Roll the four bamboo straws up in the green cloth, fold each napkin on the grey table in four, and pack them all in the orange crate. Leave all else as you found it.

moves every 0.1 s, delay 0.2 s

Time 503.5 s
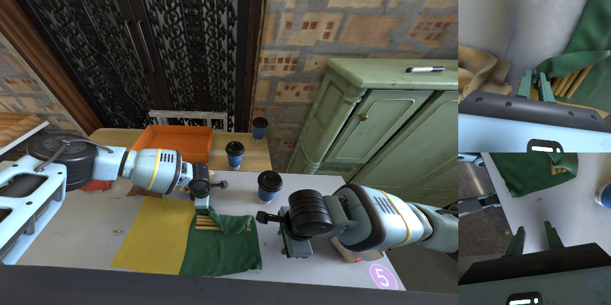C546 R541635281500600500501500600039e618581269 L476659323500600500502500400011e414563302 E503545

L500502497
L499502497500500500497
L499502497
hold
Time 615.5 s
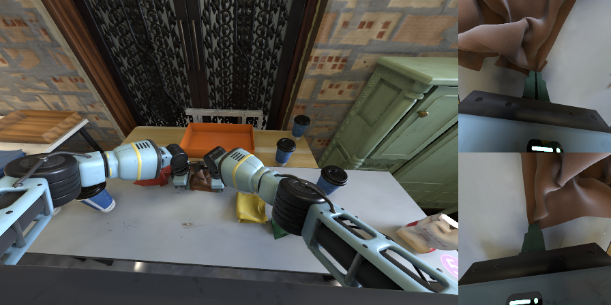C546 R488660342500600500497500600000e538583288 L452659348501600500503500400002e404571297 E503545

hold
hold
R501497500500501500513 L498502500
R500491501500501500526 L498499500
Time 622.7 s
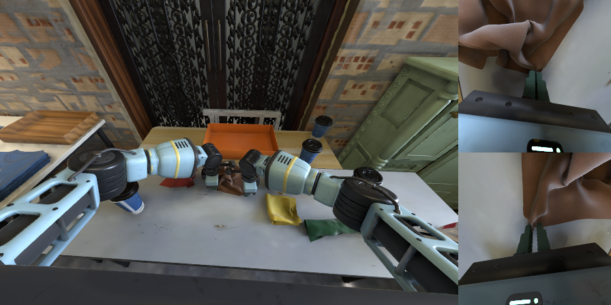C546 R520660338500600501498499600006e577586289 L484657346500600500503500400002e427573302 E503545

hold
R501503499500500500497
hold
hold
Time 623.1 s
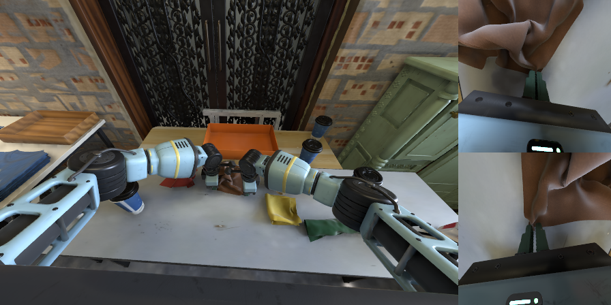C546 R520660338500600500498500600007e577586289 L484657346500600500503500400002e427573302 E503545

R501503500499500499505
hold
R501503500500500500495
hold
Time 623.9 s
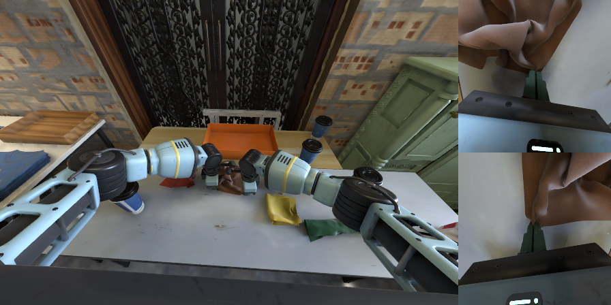C546 R520660338500600500498500600001e577586289 L484657346500600500503500400002e427573302 E503545

hold
R502490500 L498491500
R504478501 L496482499
R504470502 L494477499
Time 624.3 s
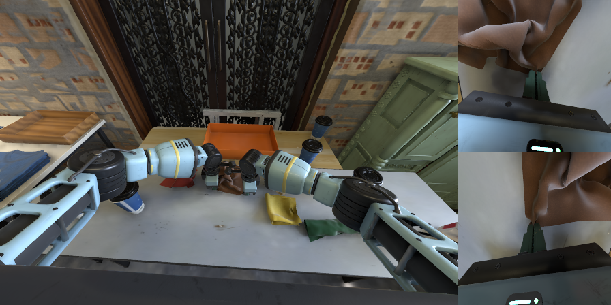C546 R520660337500600500498500600001e577586289 L484657346500600500502500400002e427573302 E503545

R504471500 L494478497
R505470502 L493475498
R506470502 L491472497
R508470502e510483504 L489470497e485481501
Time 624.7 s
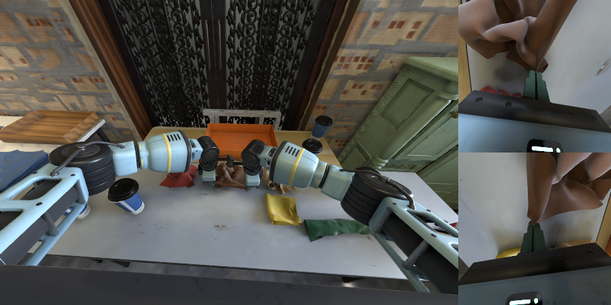C546 R522647338500600500498500600001e581581290 L482647345501600500502500400002e422568303 E503545

R509470502 L488470497e486480500
R510469502 L488470497
R512472502 L486473497500499502500
R508484501 L491484498
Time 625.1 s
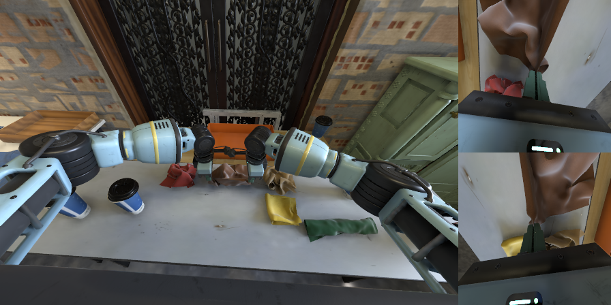C546 R523634339498600501497499600001e584575291 L480633343502600500502500400002e416561303 E503545

R501494500
hold
L500500501
hold
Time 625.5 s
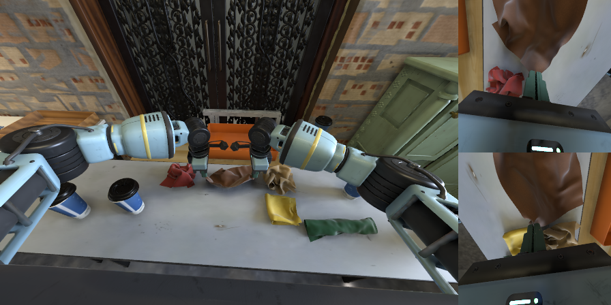C546 R526628339500600500498500600001e587571292 L476628342500600500503500400001e412557302 E503545

hold
hold
hold
hold
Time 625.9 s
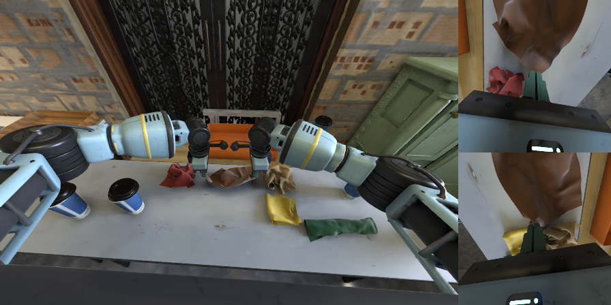C546 R526628339500600500498500600001e587571292 L476628343500600500503500400001e412557302 E503545

hold
R500489502 L498489501500501500500
R500477505500501500500 L496478503500502500500
R500471506500502500500 L494472505500502500500
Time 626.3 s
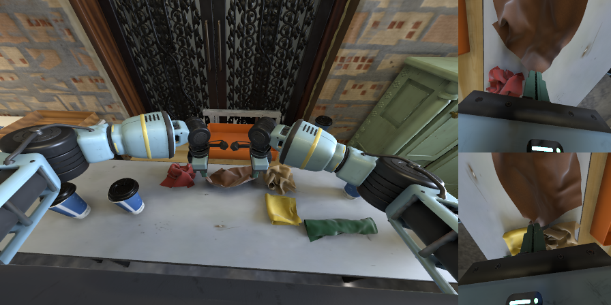C546 R526628339500600500498500600001e587571292 L476627343500600500502500400001e412557302 E503545

R501474505500503500500 L494474504499502500500
R501474506 L495473504500502500500
R501473506500502500500 L495474504500502501500e497484500
R500475504 L496475504e499484500
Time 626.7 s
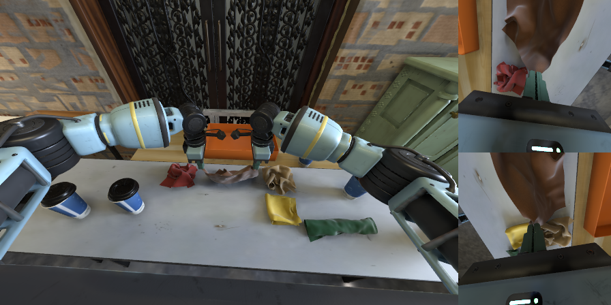C546 R526617342500600500501500600001e587566293 L474617344500600500500500400001e410552302 E503545

R500476504 L497476504e499487499
R500475504 L498475505
R501477503499500500500 L497477504
R501477504 L497477504
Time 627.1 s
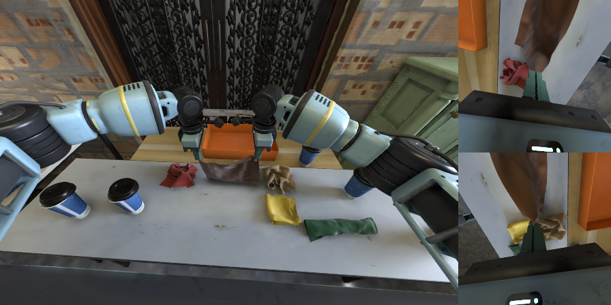C546 R526605344500600501503499600001e585561295 L473604346500600500498500400001e409546302 E503545

R501478504 L498478504
R500486502 L499487502
hold
R500500500
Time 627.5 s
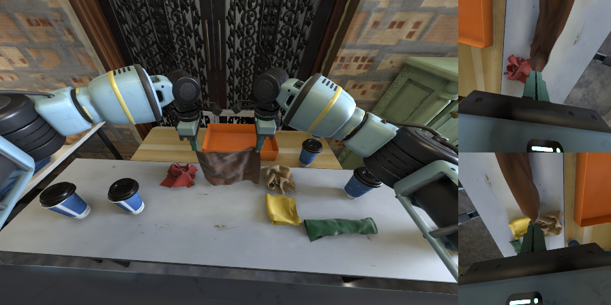C546 R527595346500600500503500600001e584555296 L472595348500600500498500400001e409542302 E503545

hold
hold
hold
hold
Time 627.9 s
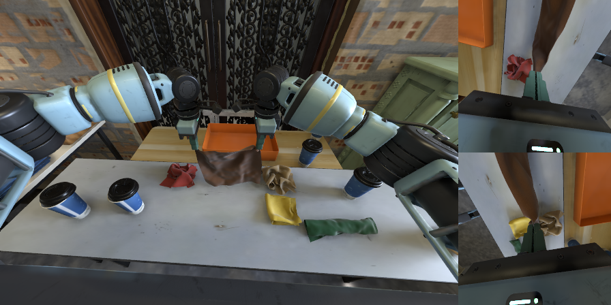C546 R527595345500600500503500600001e584555296 L471595348500600500498500400001e409541302 E503545

L500500500
hold
hold
hold
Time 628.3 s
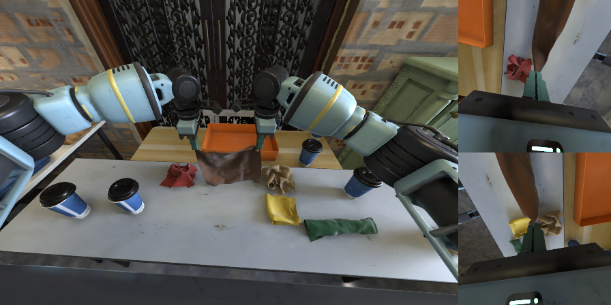C546 R527595345500600500503500600001e584555296 L471595348500600500498500400001e409541302 E503545

hold
hold
hold
hold
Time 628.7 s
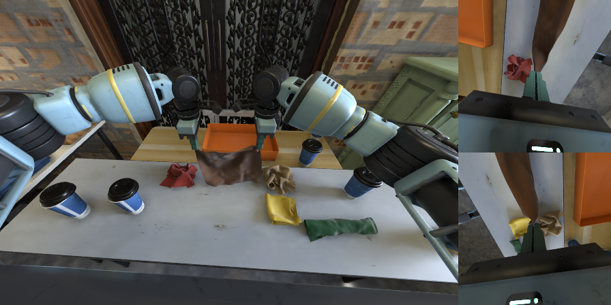C546 R527595345500600500503500600001e584555296 L471595348500600500498500400001e409541302 E503545

hold
hold
hold
hold
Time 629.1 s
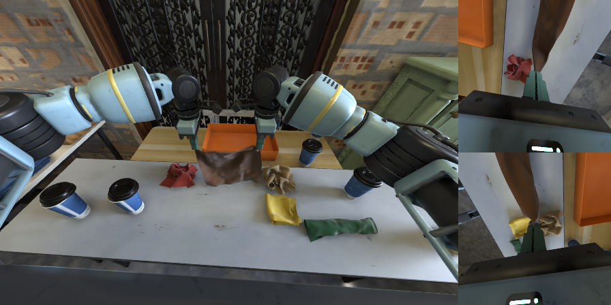C546 R527595345500600500503500600001e584555296 L471595348500600500498500400001e409541302 E503545

hold
hold
R501503503500501500500 L499502505500501500500
R502505507500502500500e499498501 L497505511500502500500
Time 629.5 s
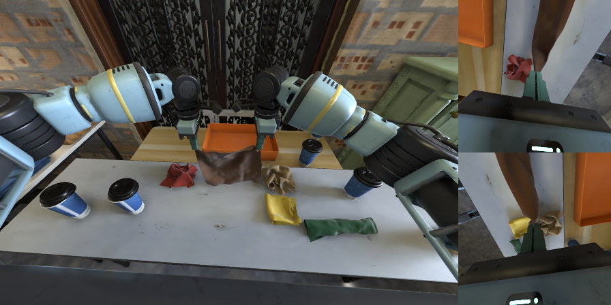C546 R527595345500600500503500600001e584555296 L471595348500600500498500400001e409541302 E503545

R502506509500502500500 L497506513500503500500
R502506507500502500500 L497507511
R501509500 L499509503
R500513492 L499513493e495502498
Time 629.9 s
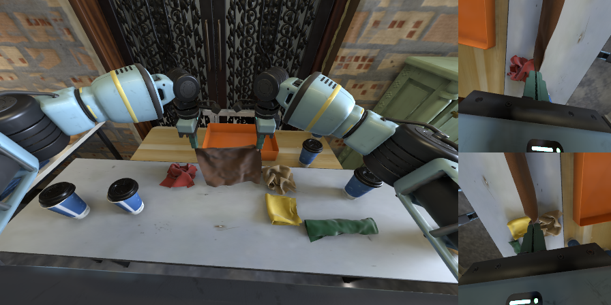C546 R527596348500600500505500600001e583554296 L470596351500600500495500400001e411542302 E503545

R500514488 L499514488
R500514487 L500514487
R501517484 L500517483500501500500
R500519480 L500518479
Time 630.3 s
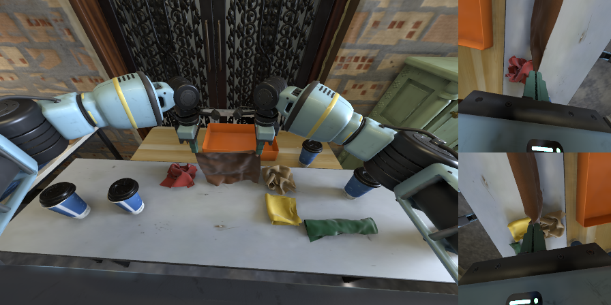C546 R527602345500600500506500600001e585557295 L470602349500600500495500400001e410544302 E503545

R500520477 L500519476
R500519477 L500519476
R500518478 L500518477499500499500
R500519477 L500519477
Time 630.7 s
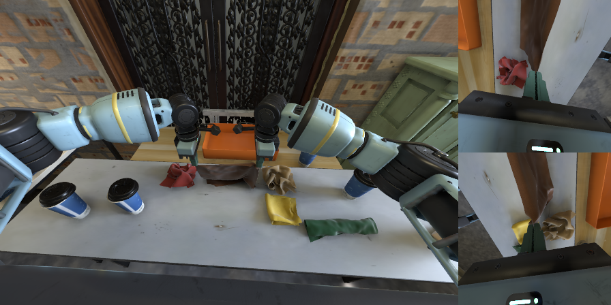C546 R527610336500600500506500600001e590563293 L470610340499600501494501400001e405547300 E503545

R500518477 L500517477e492505496
R500516477 L499516476
R499515477 L499515477
R499516477500500499500 L499515477
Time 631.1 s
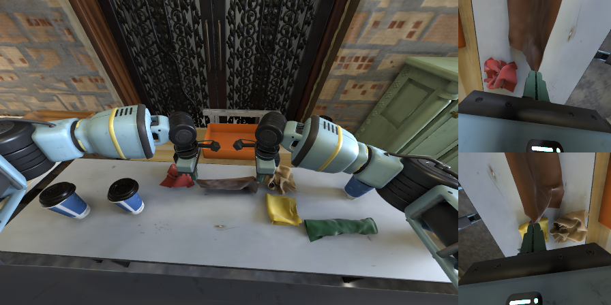C546 R527618326500600500506500600001e595568290 L470617330500600500494500400001e401551298 E503545

R499516478 L499515477
R499515478e507506494 L499515477
R499513480 L500513479
R499511482 L499511481
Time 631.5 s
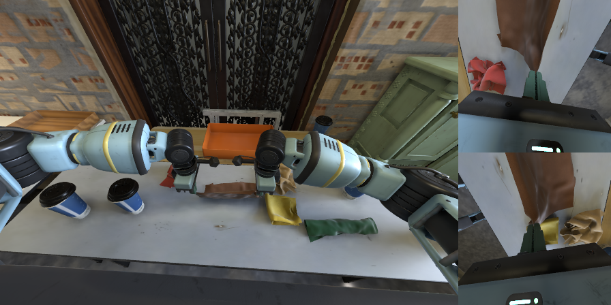C546 R527625316500600500506500600001e598573287 L469624320500600500494500400001e398554297 E503545

R499511482 L499511482
R499511483 L499509483
R499510484 L499509483
R499510484 L499510484e497503498
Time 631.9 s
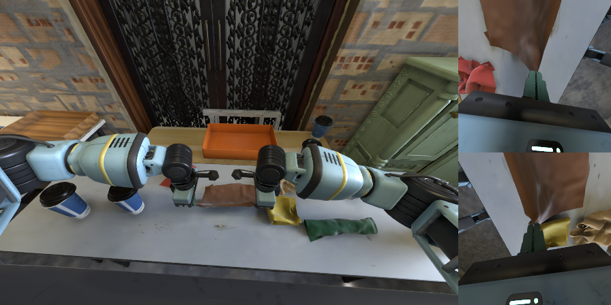C546 R526630308500600500506500600001e600576285 L469629312500600500494500400001e396557295 E503545

R499506490 L499506490
hold
L500500500
R500500500
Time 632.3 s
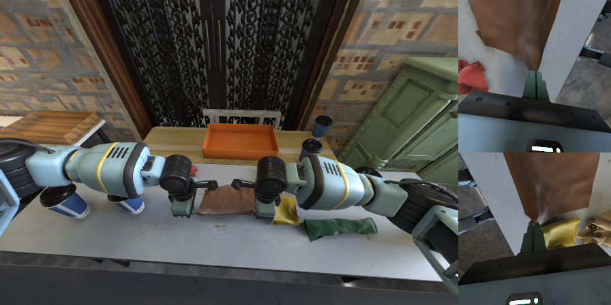C546 R526633303500600500506500600001e601579283 L468633307500600500494500400001e395559294 E503545

hold
hold
R501503507498502500500 L502502510498501500500
R503506514496503500500 L504505521496503500500
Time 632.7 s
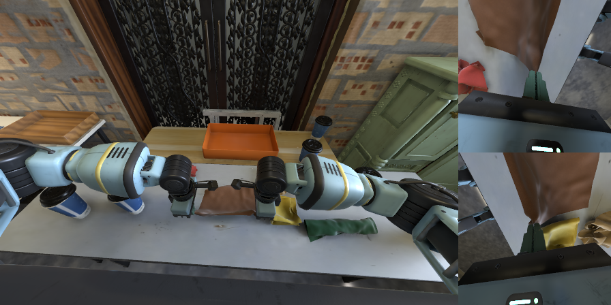C546 R526633303500600500506500600001e601579283 L468633307500600500494500400001e395559294 E503545

R504507517496503501500 L505506526496504500500
R504506518496503501500 L505506525496503500500
R503504520496502500500 L504504525497502501500
R502502524497501500500 L503502526497501501500
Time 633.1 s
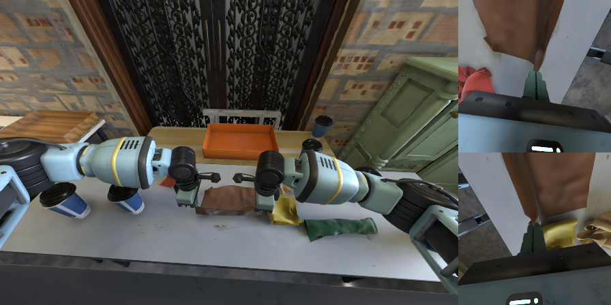C546 R527635308500600495510505599001e600579283 L470634315500600495490495401001e398560296 E503545

R502503526498501501500 L503503527
R503506526498500501500 L503507527498500500500
R503509525497500500500 L503510525497500500500e518504507
R502511524497500500500 L503512524497500501500e520504507
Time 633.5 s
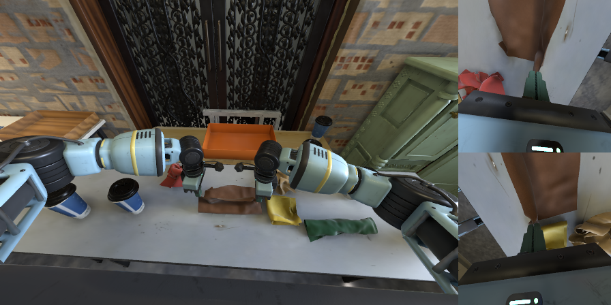C546 R528637319499600490512510599001e596579285 L472636327499600490489490401001e404561299 E503545

R502514522498500500500 L502515523498500501500
R502517520498500500500 L502518521498500500500
R502519517498500500500 L502519518498500500500
R502519514498500501500 L502519515498500501500
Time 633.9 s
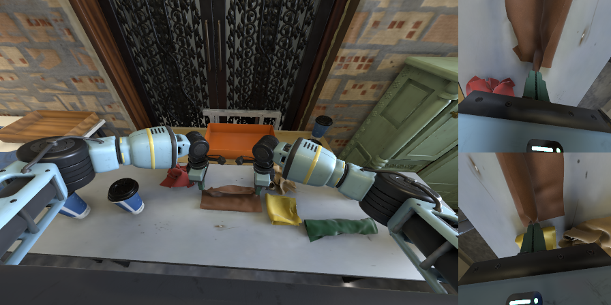C546 R529642329499599486511514598001e590579288 L473642337498599486489486402001e413564301 E503545

R501518511498500501500 L501518512
R501516508 L501516509499500500500
R500510505 L500510505
L500504502
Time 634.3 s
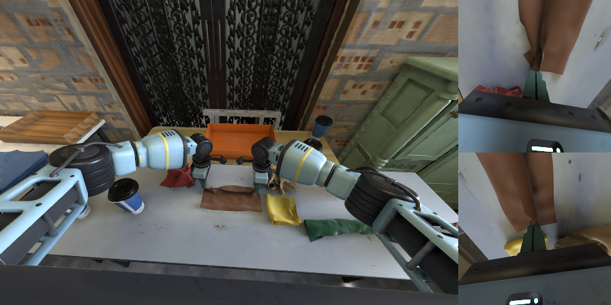C546 R530649334498598482511518598001e583582289 L474649342498598483489483402001e421569302 E503545

R500500500500500500500
hold
hold
L500500500
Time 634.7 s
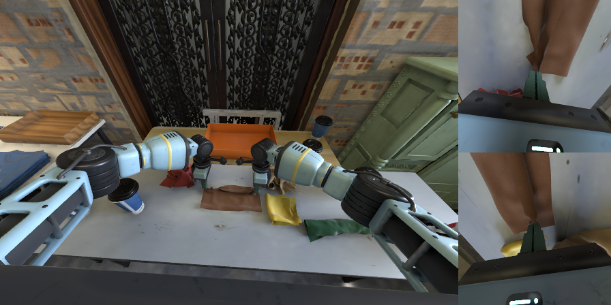C546 R530652336498598482511518598001e582583289 L474651344498598482489482402001e424571302 E503545

R500501501499500500500 L500501500499500500500
R501504503498500500500 L500504502498500501500
R501507504496500500500 L501507503496500501500
R500509504496500501500 L501509503496500500500
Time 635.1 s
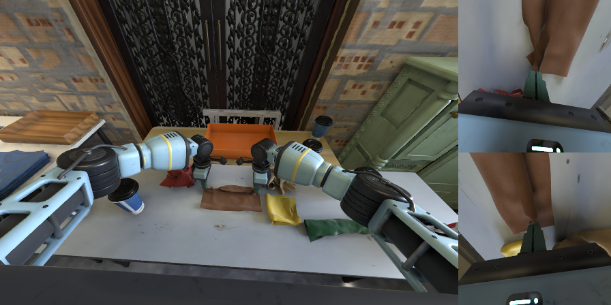C546 R530653336498598481511519598001e581583289 L474652344498598481489481402001e424571302 E503545

R501509505496500501500 L500508503496500500500
R501509505496500500500 L500508503496500501500
R500507504496500500514 L500507503496500501508
R500504502498500500508
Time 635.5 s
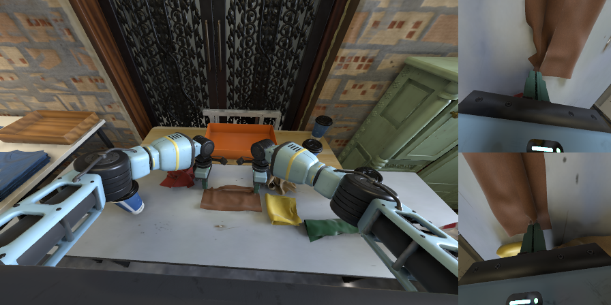C546 R531656338497597475511525596001e576583290 L474655345497597475489475404001e430574302 E503545

R501501502500500500515 L500500501500500500512
R501499501 L500499501
R500498502 L500499502
R500495505 L500496505
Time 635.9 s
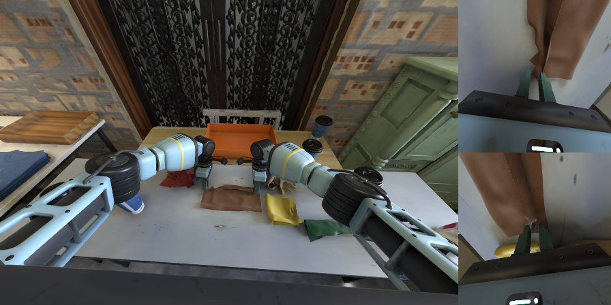C546 R531658339497596473511527596018e571583290 L474657346497596473489473404018e435576302 E503545

R500492508 L500492507
R500491509 L501491508
R501490507501500500506 L500490505501500500506
R504486500504500500500e521493501 L497486498504500500500
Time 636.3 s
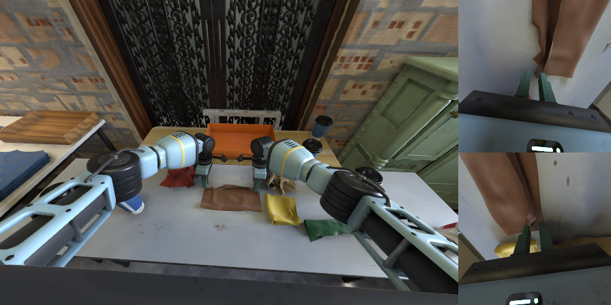C546 R531656341497596473511527596018e569582291 L474655348497596473490473404018e436575302 E503545

R506481493506500499500e538493498 L494482492506500499500
R507478489507500499506 L493480488507500498506e458480500
R507475487509500499500 L491476485509500499500
R509469486511500499500 L490471484511500499500
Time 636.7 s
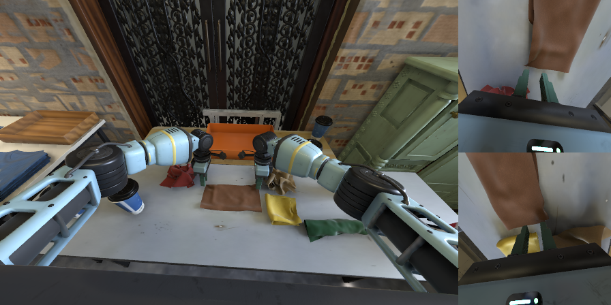C546 R533648341498598479511521597030e577579291 L473648347497598479489479403029e428571303 E503545

R507478488507500499500 L493480487507500499500
hold
R499500500500500500500
hold
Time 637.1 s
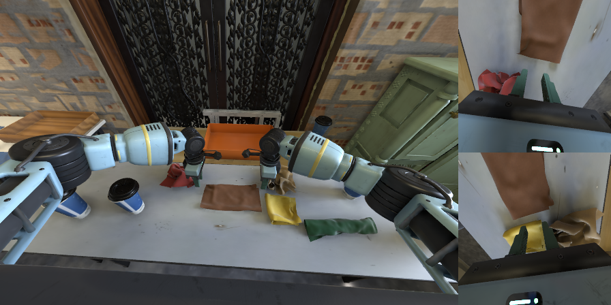C546 R536638336499600492511508599030e592576289 L469639342499600492489492401030e411562302 E503545

R500500500
L500499499
hold
R502500498 L500501500500497500500
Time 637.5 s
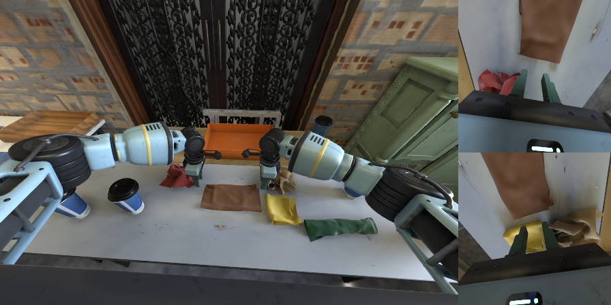C546 R535639336499600492511508599030e592576288 L469639341499600491489491401030e411562301 E503545

R508499494 L501502499501491500500
R513497490501499500500 L502503498501485500500
R514496488 L503504498501483501500
R514497488 L502504497501482501500
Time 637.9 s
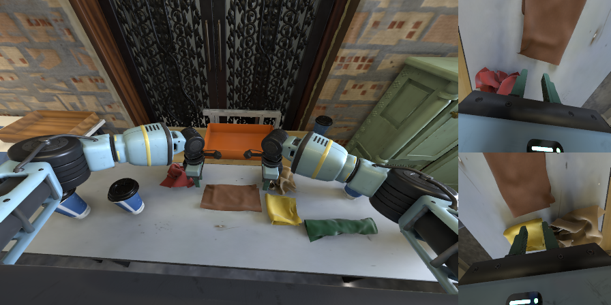C546 R538638334499600492511508599030e594576287 L470639341499600492498492400030e411562301 E503545

R514497489501500500500 L502504497501482500500
R514496489 L502504498501482500500e499500500
R513496489501499500500 L503504498501483501500e501499501
R514497488 L502503498501483501500e500501500
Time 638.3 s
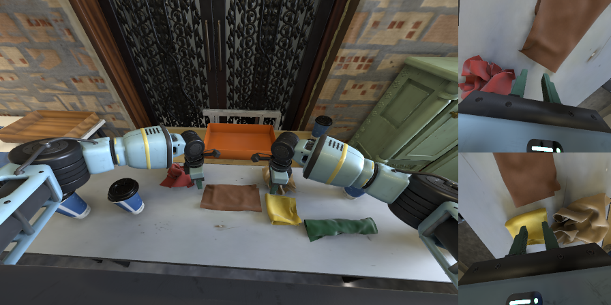C546 R544637329499600494511506599030e602575283 L470641340501600493525493403030e410564300 E503545

R514497488501499500500 L502504498501483500500
R514496489 L502504498501482500500
R513497489 L502504498500482501500
R514497488501500500500 L502503498500483501500
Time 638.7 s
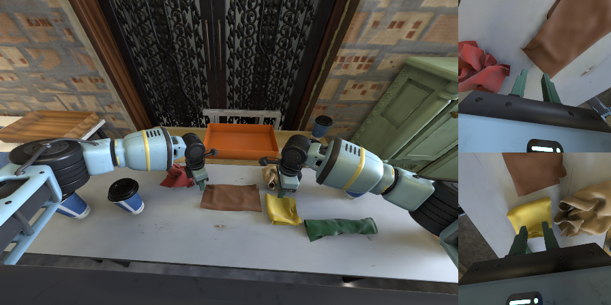C546 R550635324499600495509505599030e610574279 L471643339501600495549495413030e410564300 E503545

R514497488501499500500 L502504498501483501500
R514497488 L502504497501483500500e500500500
R513497489501499500500 L502504497501483500500
R514497489 L502504498501482501500
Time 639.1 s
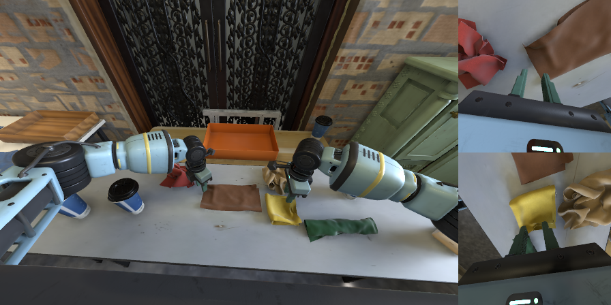C546 R556634319499600496508504600030e616573274 L472644338501600496571496429030e410566300 E503545

R514497489 L502504498501482501500
R514496489501500499500 L502503498501483500500
R513496488501499499500 L502503498501483500500
R513497488 L502504498501483501500
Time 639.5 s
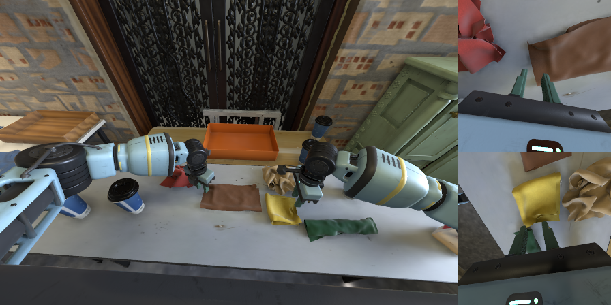C546 R562632314499600498508502600030e622572269 L473646337501600498587498450030e410567300 E503545

R514497489 L502504498501483501500
R515497489501500500500 L502504498501482501500e501501501
R514497488501499500500e514491485 L501504498501482500500e501500501
R511497490501499500500 L501503498500486500500
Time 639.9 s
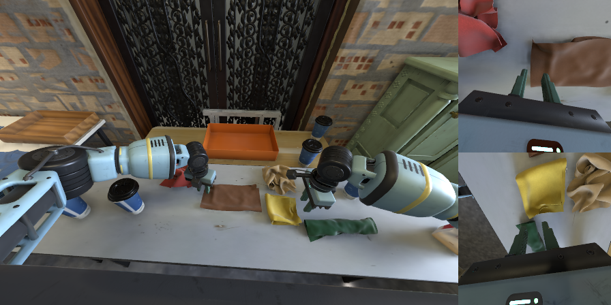C546 R567631309500600499507501600030e628570263 L474648336500600499597499475030e410568300 E503545

R506498495 L500501499500492500500
hold
hold
hold
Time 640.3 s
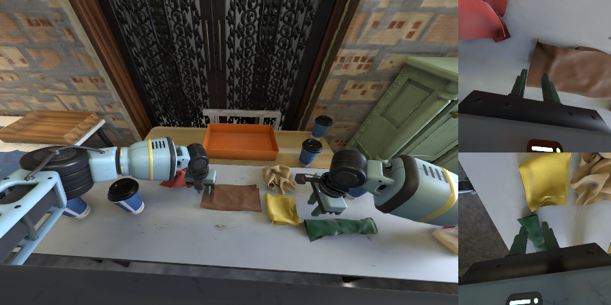C546 R571630305500600500506500600030e632567258 L474649336500600500600500491030e411569300 E503545

hold
L501514501
L502527502
L502525501
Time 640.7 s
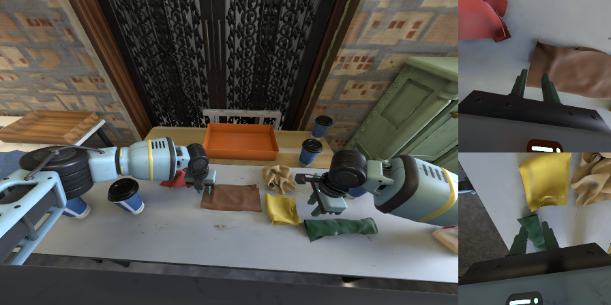C546 R571630305500600500506500600030e632567258 L474649336500600500600500492030e411569300 E503545

L501513501
L500508500
L500508499
R500500500 L500505500
